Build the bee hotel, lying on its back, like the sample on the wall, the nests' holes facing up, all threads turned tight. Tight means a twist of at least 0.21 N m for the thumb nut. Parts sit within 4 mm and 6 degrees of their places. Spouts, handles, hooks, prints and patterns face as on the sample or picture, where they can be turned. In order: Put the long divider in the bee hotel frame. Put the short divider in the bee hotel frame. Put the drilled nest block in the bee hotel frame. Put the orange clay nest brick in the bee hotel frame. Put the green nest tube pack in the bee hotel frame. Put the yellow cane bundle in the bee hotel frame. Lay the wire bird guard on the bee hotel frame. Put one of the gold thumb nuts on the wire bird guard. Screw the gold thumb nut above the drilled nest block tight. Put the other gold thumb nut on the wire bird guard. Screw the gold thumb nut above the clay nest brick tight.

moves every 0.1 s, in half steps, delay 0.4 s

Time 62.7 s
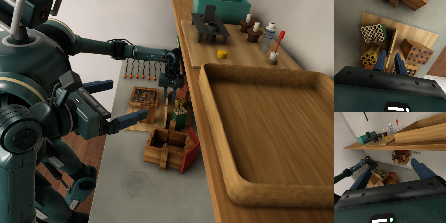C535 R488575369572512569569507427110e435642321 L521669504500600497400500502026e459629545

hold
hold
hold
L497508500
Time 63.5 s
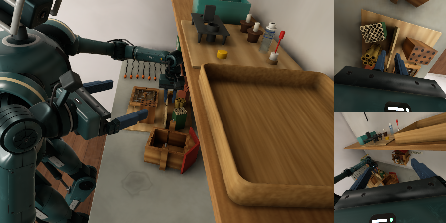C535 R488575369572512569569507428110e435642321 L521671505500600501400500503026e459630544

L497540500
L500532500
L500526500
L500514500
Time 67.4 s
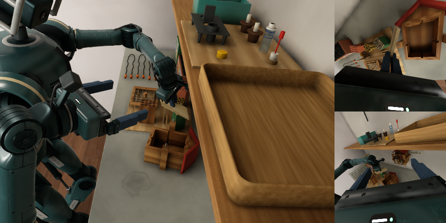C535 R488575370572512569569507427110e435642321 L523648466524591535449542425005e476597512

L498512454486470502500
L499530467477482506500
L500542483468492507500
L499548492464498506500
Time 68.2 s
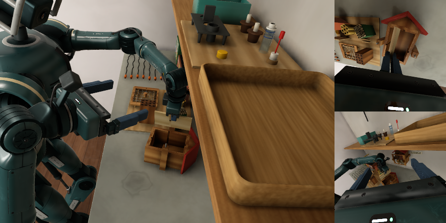C535 R488575369572512569569507427110e435642321 L523654449505597523481524405005e477599500

L500512497490500503500
L498506499494500501500
L500504500497500500500
L500502500
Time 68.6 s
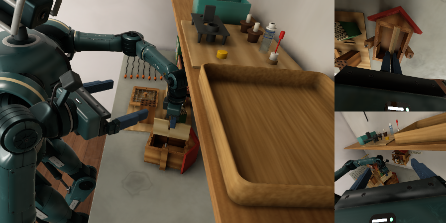C535 R488575369572512569569507428110e435642321 L523660448501600505479506402005e477603506

hold
hold
hold
hold
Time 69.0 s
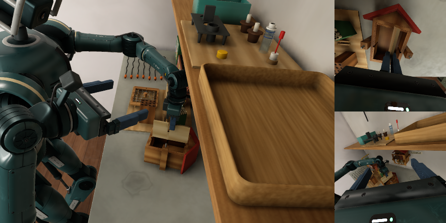C535 R488575369572512569569507428110e435642321 L523662448500600500480500402005e477605508

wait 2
L499502502
L496504502
L496506502499500502500
L496506502
L497508500499502502500
L499508502
L500510500
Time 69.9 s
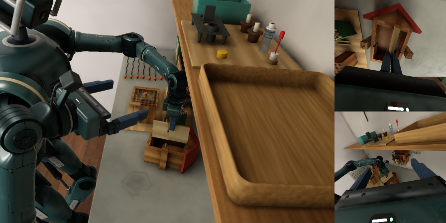C535 R488575369572512569569507428110e435642321 L522663448500600500480500402005e477606508

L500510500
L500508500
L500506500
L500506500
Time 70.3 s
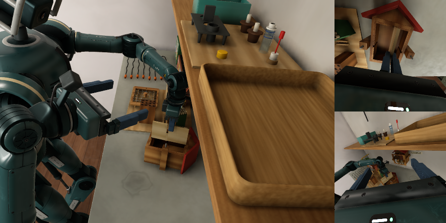C535 R488575369572512569569507428110e435642321 L522664448499600499479499402005e477606509

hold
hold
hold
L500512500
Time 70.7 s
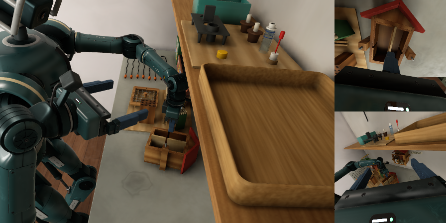C535 R488575369572512569569507428110e435642321 L522666448499600500479499402000e477607509

L500524500
L500536500
L500540500
L499538502
L499530502
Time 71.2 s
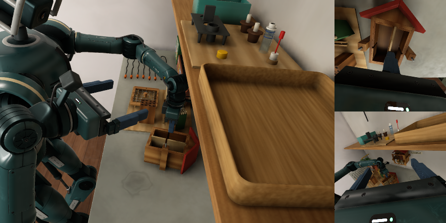C535 R487575369572512569569507428110e435642321 L522668448499600499479499402000e477609508

L500520500
L500516500
hold
hold
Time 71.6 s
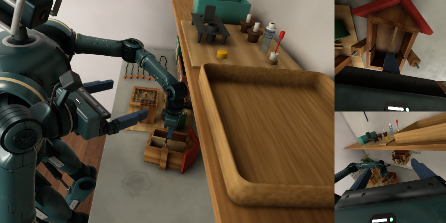C535 R488575369572512569569507428110e435642321 L522676448499600500479499402000e477612508

hold
L500490500
L500470500
L500444503
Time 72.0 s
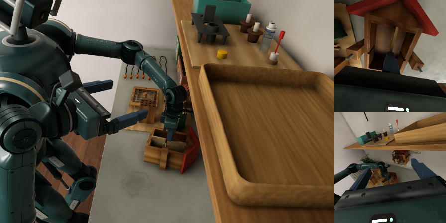C535 R487575369572512569569507427110e435642321 L521678448499600499479499402000e477613508

L500430510500502500500
L499440536500514500500
L499460565502524501500
L500484588502532501500
L500500598500536500526
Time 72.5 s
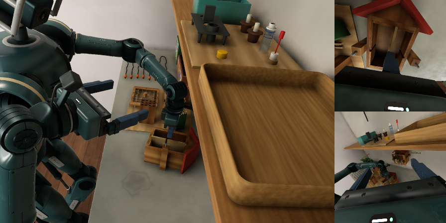C535 R488575369572512569569507428110e435642321 L522672448499600499479499402000e477610509

L500508600500536500500
L500510600500536500500
L499510599502538501500
L499510599502538501500
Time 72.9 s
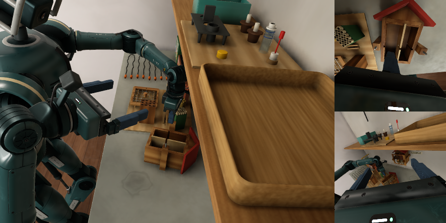C535 R488575369572512569569507428110e435642321 L522663461499600500464500407000e475605519

L500508600500536500500
L500508600500536500500
L499508599500538500500
L499510599502538501500
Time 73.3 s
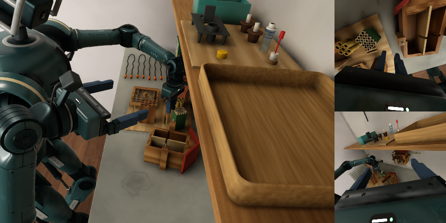C535 R488575369572512569569507428110e435642321 L521665485499600500437500422026e467607539

L500510600503538500500
L500510600501536498500
L499508599500536500500
L499508599500538500500
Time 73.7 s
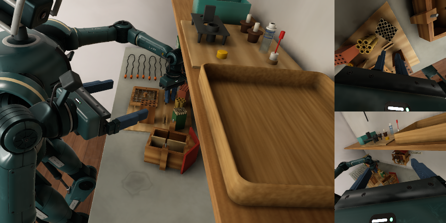C535 R488575369572512569569507428110e435642321 L521667503500600500421499439026e461607548

L499508599500538500500
L500508598502536501500
L500508590502534501500
L501508579500530500500
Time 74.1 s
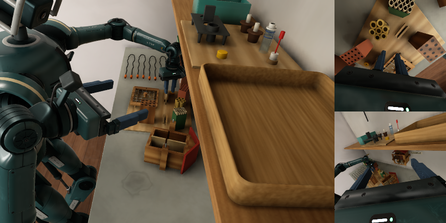C535 R487575370572512569569507428110e435642321 L521669527500600500406500466026e452608558

L500506559500522500500
L499502540501516498500
L499500526501510498500
L500500517500506500500
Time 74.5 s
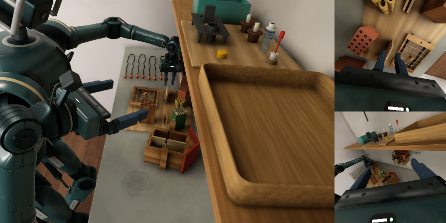C535 R487575370572512569569507428110e435642321 L521671545500600500401500489026e448609560

L500502510500504500500
L501502506
L500500503502502501500
hold
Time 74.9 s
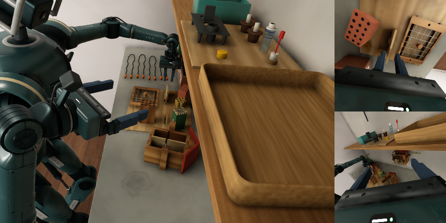C535 R488575369572512569569507428110e435642321 L521671555500600500400500501026e446609562

L500500500500500500500
hold
L500500500
hold
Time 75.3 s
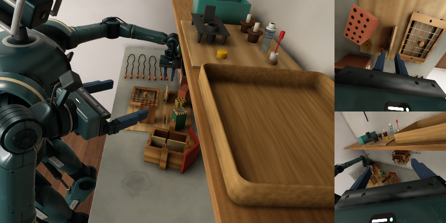C535 R487575370572512569569507428110e435642321 L521672557500600500400500504026e447610561

hold
L500514500
L500528500
L500544500499500502500
L500550500e507512493
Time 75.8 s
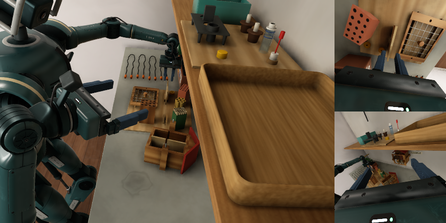C535 R488575369572512569569507427110e435642321 L521672557500600500400500504026e447610561

L500544500
L500532500
L500518500
hold
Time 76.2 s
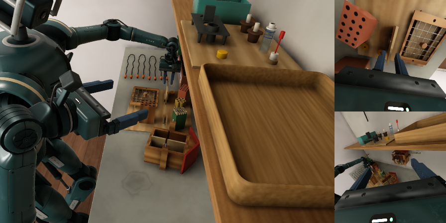C535 R487575369572512569569507428110e435642321 L521678557499600500400499504026e447612561

hold
L500500500500500500474
hold
hold
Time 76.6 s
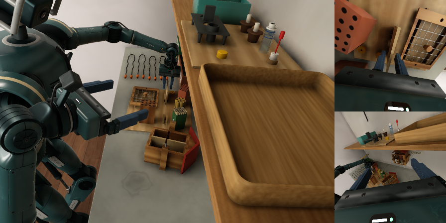C535 R488575370572512569569507428110e435642321 L521684557499600499400499504026e448614560

hold
hold
hold
hold
hold
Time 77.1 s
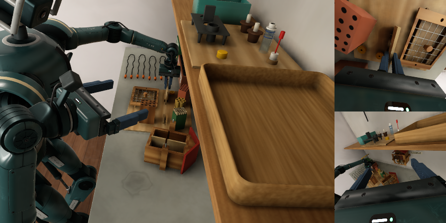C535 R488575369572512569569507428110e435642321 L521684557499600500400499504007e448614560

L500484500
L498466499
L499446494
L500434483
L500440451500502500500
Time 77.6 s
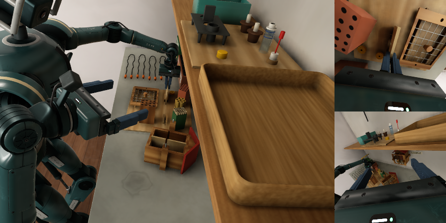C535 R488575370572512569569507428110e435642321 L521683557499600500400499504005e448613560

L499454421500504500500
L498466401500506500500
L499474394
L500478392499504502500
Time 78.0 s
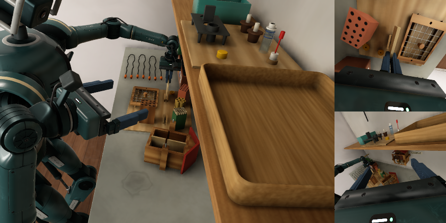C535 R487575370572512569569507428110e435642321 L521671552500600500400500504005e447609561

L500480392499506502500
Re501500498 L497480393500506500500e533486470
L497480393500506500500
L499478394498506499500
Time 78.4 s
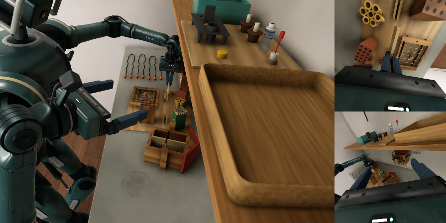C535 R487575370572512569569507428110e435642321 L521665530500600500400500508005e451607558

L499478394498504499500
L499478394500504500500
L498480391500506500500
L498480391500506500500
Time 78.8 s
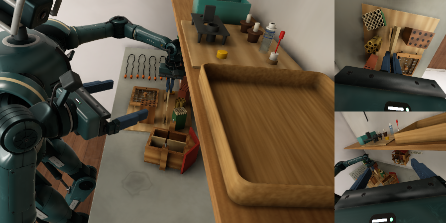C535 R488575369572512569569507427110e435642321 L520660507500600500401500512005e459604550

L499478394500506500500
L499478394
L497482396498504499500
L498492398498506499500
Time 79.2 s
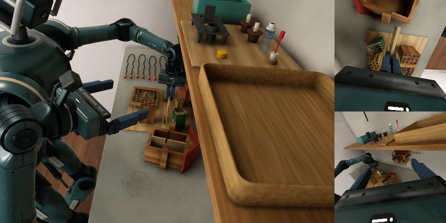C535 R488575369572512569569507427110e435642321 L520657487500600500401500515005e465603542

L498502408
L499520438500504500500
L499534470
L501532491
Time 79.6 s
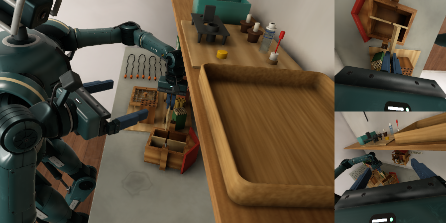C535 R488575369572512569569507427110e435642321 L519652462500600500402500519005e474601522

L501524498
L500514500
L499508502
L500504503
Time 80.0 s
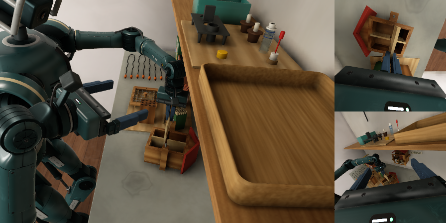C535 R488575370572512569569507427110e435642321 L519658453500600500402500521005e476603515

hold
hold
hold
hold
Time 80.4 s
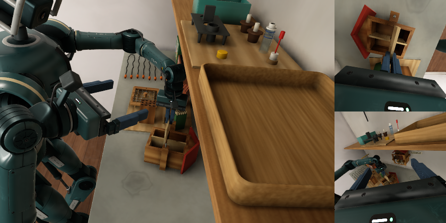C535 R488575369572512569569507427110e435642321 L519660453500600500402500521005e476604515

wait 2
L500500500
L500504500
L502508501
L502512501
L500512500
L500510500
L500510500
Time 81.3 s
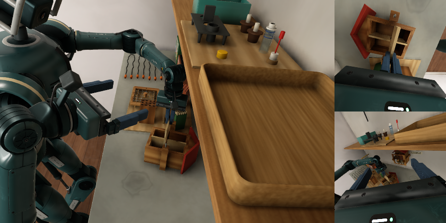C535 R488575369572512569569507428110e435642321 L519661454500600500402500521005e476605515

L500512500
L500512500
L500512500
L500512500
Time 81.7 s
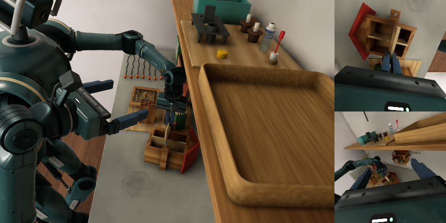C535 R488575369572512569569507428110e435642321 L519663454500600500402500521005e476606515

L500512500
L500514500
L499514502
L500514500
